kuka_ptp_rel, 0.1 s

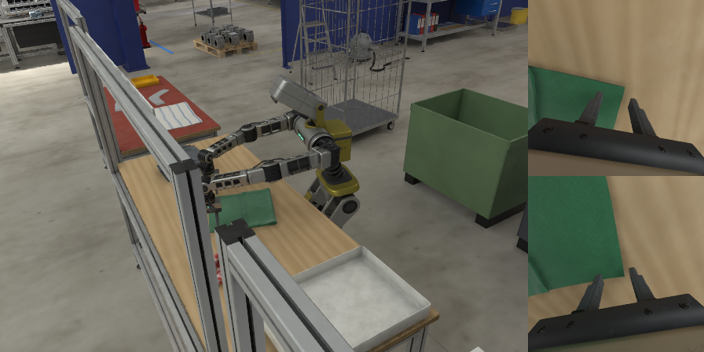R joints 85 -4 -88 32 -94 87 -48, 587 -28 842, 0 0 -100, 99 -11 0, 46. L joints 92 17 -111 35 -72 80 -80, 618 234 842, 0 0 -100, 99 -10 0, 46. Torso joints 336. Base. Camera 662 1776 1977, -17 -84 -51, -97 23 -6

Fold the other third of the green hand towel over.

R: PTP_REL {A1 -0.18, A2 0.20, A3 -0.06, A4 0.27, A5 -0.06, A6 -0.21, A7 0.08}
L: PTP_REL {A1 -0.08, A2 -0.05, A3 -0.03, A4 0.15, A5 -0.06, A6 -0.16, A7 0.20}
